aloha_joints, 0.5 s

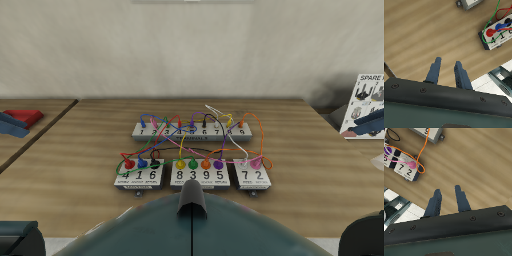R joints 136 99 -103 119 108 -102 -16, 326 -405 218, 26 25 -93, 67 -74 -1, 30. L joints 108 100 -80 118 108 -98 -20, 325 420 209, 25 -22 -94, -67 -74 0, 30. Torso joints 352. Base. Head 0 46. Camera 110 0 432, 70 0 -72, 0 -100 0
[1.887, 1.746, -1.393, 2.053, 1.885, -1.713, -0.352, 0.27, 2.370, 1.736, -1.796, 2.072, 1.881, -1.774, -0.287, 0.27, 0.352, 0.000, 0.000, 0.000, 0.000, 0.798]

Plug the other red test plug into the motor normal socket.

[1.887, 1.746, -1.394, 2.053, 1.884, -1.713, -0.352, 0.27, 2.360, 1.754, -1.788, 2.061, 1.860, -1.782, -0.306, 0.27, 0.353, 0.000, 0.000, 0.000, 0.002, 0.797]
